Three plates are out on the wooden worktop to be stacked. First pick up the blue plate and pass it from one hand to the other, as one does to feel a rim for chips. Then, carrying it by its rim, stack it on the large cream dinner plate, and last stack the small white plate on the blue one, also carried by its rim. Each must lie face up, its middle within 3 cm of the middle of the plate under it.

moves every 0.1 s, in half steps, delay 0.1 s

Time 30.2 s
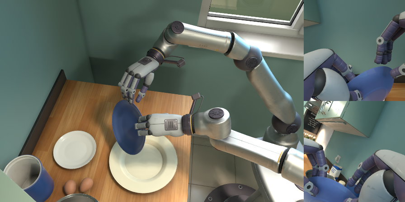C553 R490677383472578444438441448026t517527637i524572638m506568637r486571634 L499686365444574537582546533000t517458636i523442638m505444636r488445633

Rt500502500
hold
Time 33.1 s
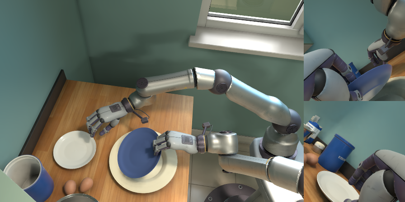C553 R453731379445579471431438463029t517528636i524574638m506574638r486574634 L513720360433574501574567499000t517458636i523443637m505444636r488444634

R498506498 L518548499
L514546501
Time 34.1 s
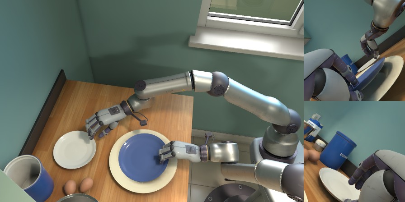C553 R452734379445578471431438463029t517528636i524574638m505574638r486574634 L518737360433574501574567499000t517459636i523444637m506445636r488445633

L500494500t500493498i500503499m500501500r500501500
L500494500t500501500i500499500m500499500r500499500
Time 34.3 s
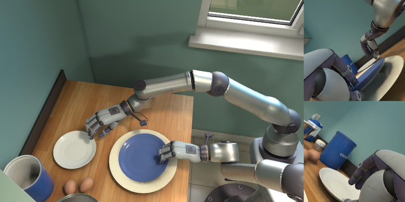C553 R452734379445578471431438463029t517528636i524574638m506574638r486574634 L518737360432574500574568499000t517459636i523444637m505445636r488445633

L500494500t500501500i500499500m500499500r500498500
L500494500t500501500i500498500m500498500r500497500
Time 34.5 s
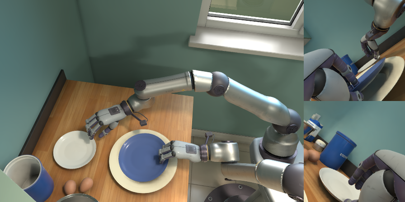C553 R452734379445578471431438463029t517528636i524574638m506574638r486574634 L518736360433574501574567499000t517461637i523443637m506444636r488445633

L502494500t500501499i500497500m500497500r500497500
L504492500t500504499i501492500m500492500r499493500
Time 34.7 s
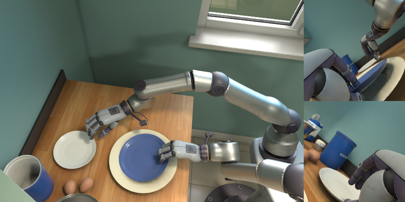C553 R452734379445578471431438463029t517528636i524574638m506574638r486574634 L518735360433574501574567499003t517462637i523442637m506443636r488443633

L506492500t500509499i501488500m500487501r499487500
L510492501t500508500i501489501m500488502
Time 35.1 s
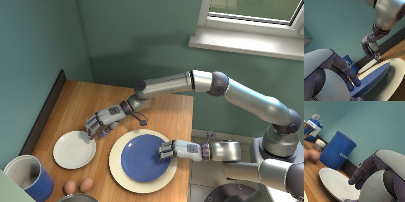C553 R452734379445578471431438463029t517528636i524574638m505574638r486574634 L520734360433574501574567499024t516471636i524431637m506431637r487431633

L520488498i500499500
L522484500t500499500i500499500m500499500
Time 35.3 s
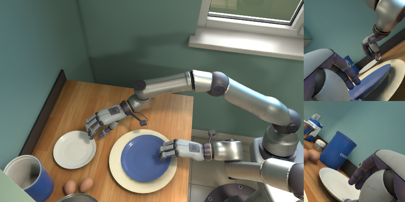C553 R452734379445578471431438463029t517528636i524574638m506574638r486574634 L521733360433574501574567499029t516475637i524429638m506429638r486428633

L524480500t500497500
L528474500
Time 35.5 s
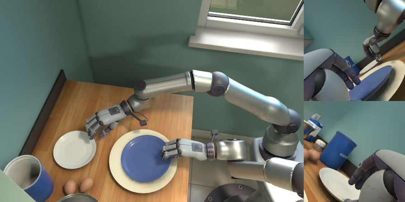C553 R452734379445578471431438463029t517528636i524574638m506574638r486574634 L524731360433574501574567499030t516475637i524428638m506428638r486427633

L528470500t500496500
L526462500500502502500t500496500
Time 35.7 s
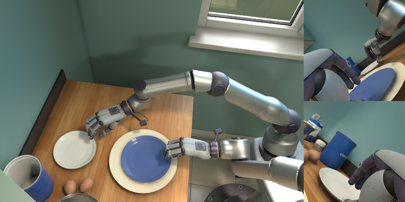C553 R452734379445578471431438463029t517528636i524574638m506574638r486574634 L527729360433574501574567499028t516473637i524428638m506428638r486427633

L524454494502502504500t500497500
L522448474504498506500
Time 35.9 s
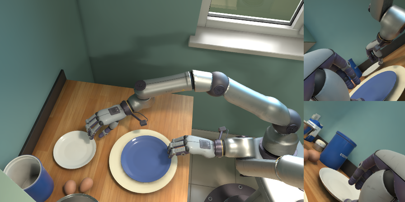C553 R452734379445578471431438463029t517528636i524574638m505574638r486574634 L530724360432574501574568499027t517471637i524428638m506428638r486427633

L520444452504494506500
L515446435504492504500
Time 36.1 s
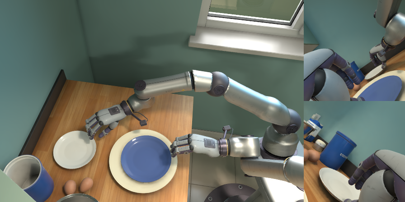C553 R452734379445578471431438463029t517528636i524574638m506574638r486574634 L532719358431572502572569500025t517469637i524428638m505428638r486427633

L512448427504490504500
L512450423504490506500
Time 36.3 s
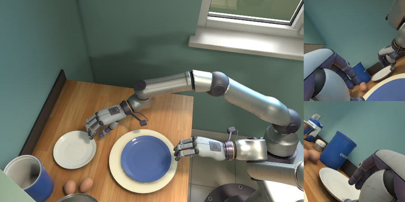C553 R452734379445578471431438463029t517528636i524574638m506574638r486574634 L534713351429571501571571503025t517469637i524428638m505428638r486427633

L512450425506488506500
L509454433506488506500
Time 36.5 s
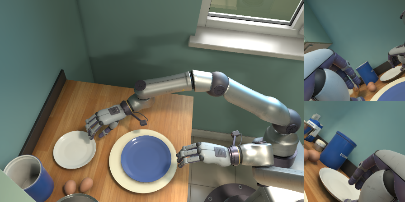C553 R452734379445578471431438463029t517528636i524574638m505574638r486574634 L535707342428569500569572507025t517469637i524428638m506428638r486427633

L507462443504490506500
L506472455502492504500
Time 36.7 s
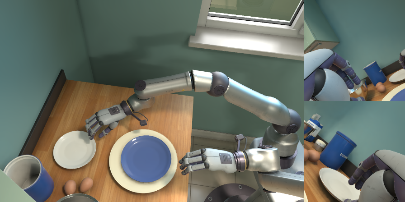C553 R452734379445578471431438463029t517528636i524574638m505574638r486574634 L536702335426568499567573512025t517469637i524428638m506428638r486427633

L506480469502494504500
L503488482
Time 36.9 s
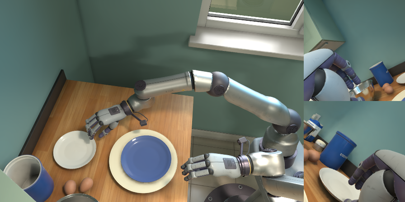C553 R452734379445578471431438463029t517528636i524574638m506574638r486574634 L537698329425567498566574515025t517469637i524428638m505428638r486427633

L500496494
hold
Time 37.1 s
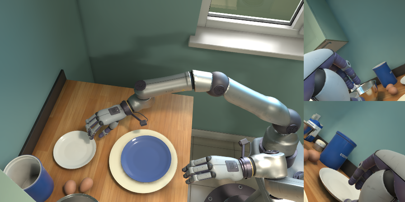C553 R452734379445578471431438463029t517528636i524574638m505574638r486574634 L538697327425566497564575517025t517469637i524428638m505428638r486427633

hold
hold
R498504500
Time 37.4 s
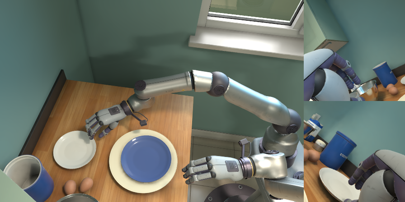C553 R452734379445578471431438463029t517528636i524574638m506574638r486574634 L537697327425566497564575517025t517469637i524428638m506428638r486427633

R494506498
R492508499
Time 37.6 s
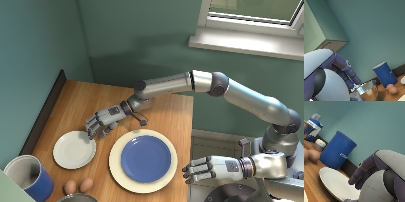C553 R452734379445578471431438463029t517528636i524574638m505574638r486574634 L537697327425566497564575517025t517469637i524428638m505428638r486427633

R492506499
R494506500
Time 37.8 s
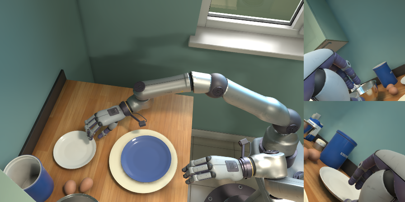C553 R451735379445578471431438463029t517528636i524574638m505574638r486574634 L537697327425566497564575517025t517469637i524428638m506428638r486427633

R494506500
R496508500
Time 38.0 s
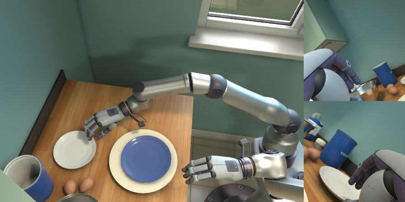C553 R450736379445578471431438463029t517528636i524574638m506574638r486574634 L537697327425566497564575517025t517469637i524428638m506428638r486427633

R498510500
R500510500
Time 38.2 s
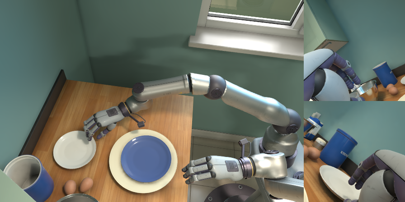C553 R450736379445578471431438463029t517528636i524574638m505574638r486574634 L537697327425566497564575517025t517469637i524428638m506428638r486427633

R500510500
R500510500
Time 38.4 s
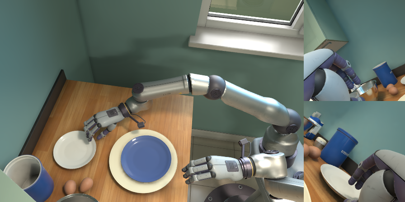C553 R450737379445578471431438463029t517528636i524574638m506574638r486574634 L537697327425566497564575517025t517469637i524428638m506428638r486427633

R500510500
R500510500
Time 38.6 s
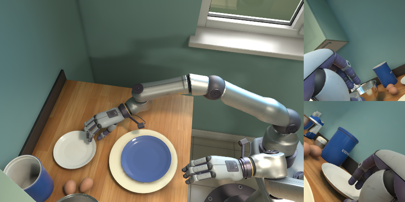C553 R450739379445578471431438463029t517528636i524574638m506574638r486574634 L537697327425566497564575517025t517469637i524428638m505428638r486427633

R500510500
R498510500
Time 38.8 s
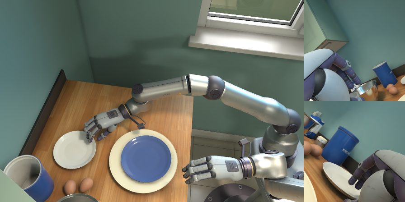C553 R450740379445578471431438463029t517528636i524574638m506574638r486574634 L537697327425566497564575517025t517469637i524428638m506428638r486427633

R500510500
R500512500
